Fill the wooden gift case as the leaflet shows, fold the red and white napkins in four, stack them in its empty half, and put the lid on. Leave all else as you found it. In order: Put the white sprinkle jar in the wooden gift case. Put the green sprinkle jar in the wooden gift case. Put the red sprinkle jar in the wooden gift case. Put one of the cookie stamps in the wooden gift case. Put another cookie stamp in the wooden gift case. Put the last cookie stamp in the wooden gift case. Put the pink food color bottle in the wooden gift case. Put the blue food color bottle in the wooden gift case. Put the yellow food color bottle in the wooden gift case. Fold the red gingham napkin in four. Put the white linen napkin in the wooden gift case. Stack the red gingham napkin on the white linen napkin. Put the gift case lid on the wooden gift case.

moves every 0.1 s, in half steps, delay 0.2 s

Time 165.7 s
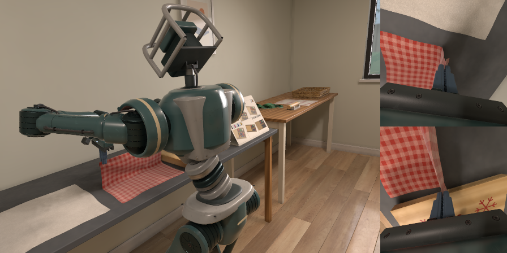C514 R449602569485598514429480567002e527553588 L395603512486598514429480567002e380535433

hold
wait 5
R507504493501500501500 L509504492501500501500
R516508485 L517508484
R526514475503500503500 L525514477500500503500
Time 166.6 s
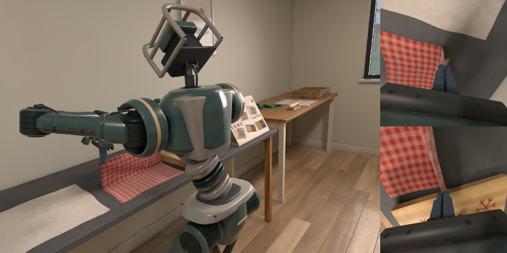C514 R449602569485598514429480567002e527553588 L395603512486598514429480567002e380535433

R529516470 L529516475501500504500
R532518470501500501500 L532518473
R532516470501500501500 L532516470501500501500e499504487
R532520470501500501500 L529518470501500501500e499502487
